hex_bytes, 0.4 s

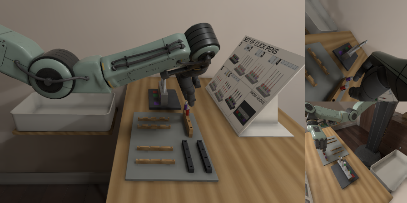R 132 301 655, 26 95 15, -19 -11 98, 8, tips 19 37 149, 21 76 150, 8 52 89, -14 48 79. Camera 1225, 1 43 90, 100 -3 0

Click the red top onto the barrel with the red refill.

85F7D4948800800800EEE800800800800800800800800800800800800
